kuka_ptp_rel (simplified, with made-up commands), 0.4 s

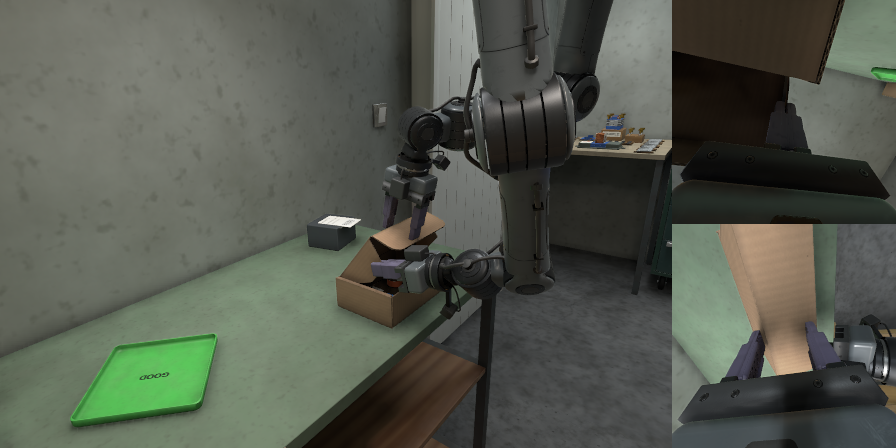R joints 5 13 -68 99 14 -84 -36, 282 29 189, 21 0 -98, -98 -1 -21, 55. L joints -12 3 -65 48 73 16 45, 287 102 120, 98 4 -20, -5 100 -3, 2. Torso joints 759. Base. Camera -190 706 483, 66 -68 -32, -73 -68 -6

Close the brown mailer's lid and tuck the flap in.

R: PTP_REL {A1 0.72, A2 0.73, A3 -0.97, A4 3.38, A5 0.38, A6 -3.06, A7 0.58}
R: GRIP(55.7)
L: PTP_REL {A1 -2.73, A2 0.06, A3 3.40, A4 2.39, A5 -1.53, A6 3.48, A7 -2.38}
L: GRIP(21.7)
